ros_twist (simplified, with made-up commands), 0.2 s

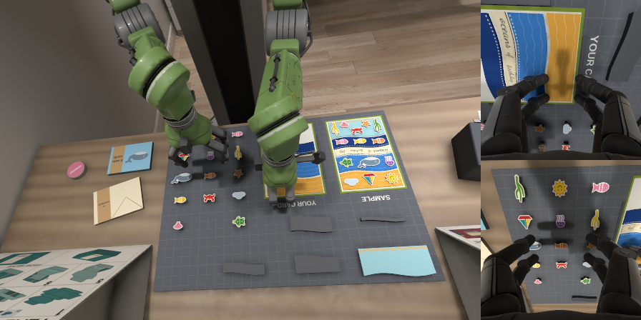R 422 -45 883, 0 0 -100, 0 100 0, 78, tips 18 -47 146, 18 47 147, -18 47 147, -18 -47 147. L 493 131 824, 1 0 -100, 100 -1 1, 40, tips 19 30 146, 18 -26 146, -18 -26 146, -18 31 147. Base. Camera 730 114 1415, -47 -11 -88, 3 99 -15

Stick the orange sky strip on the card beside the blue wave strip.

right_twist: {linear: {x: 0.000, y: 0.000, z: 0.000}, angular: {x: 0.00, y: 0.00, z: 0.00}}
right_gripper: {position: 0.079}
right_thumb: {thumb_x: 0.000, thumb_y: 0.000, thumb_z: 0.000}
right_index: {index_x: 0.000, index_y: 0.000, index_z: 0.000}
right_middle: {middle_x: 0.000, middle_y: 0.000, middle_z: 0.000}
right_ring: {ring_x: 0.000, ring_y: 0.000, ring_z: 0.000}
left_twist: {linear: {x: 0.001, y: 0.001, z: 0.020}, angular: {x: 0.00, y: 0.00, z: 0.00}}
left_gripper: {position: 0.052}
left_thumb: {thumb_x: 0.000, thumb_y: 0.005, thumb_z: -0.001}
left_index: {index_x: 0.000, index_y: -0.006, index_z: 0.004}
left_middle: {middle_x: 0.000, middle_y: -0.010, middle_z: 0.004}
left_ring: {ring_x: 0.000, ring_y: 0.000, ring_z: 0.000}
cmd_vel: {linear: {x: 0.000, y: 0.000}, angular: {z: 0.00}}
